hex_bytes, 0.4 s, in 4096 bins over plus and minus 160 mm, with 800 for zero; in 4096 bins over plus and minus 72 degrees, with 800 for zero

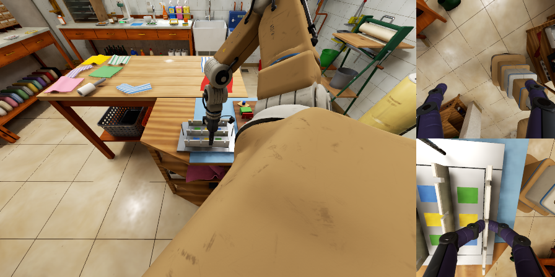R 12 499 405, -6 100 -5, -2 -5 -100, 0, tips 0 -7 146, 0 9 146. L -441 225 -211, 0 100 0, 50 0 87, 126, tips 0 75 146, 0 -74 147. Base. Head -60 50. Camera 565, 0 77 64, 100 0 0

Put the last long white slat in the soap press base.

8087FC864800800800FFF800800800800800800800801800800800800000800800800800800800800800800800800
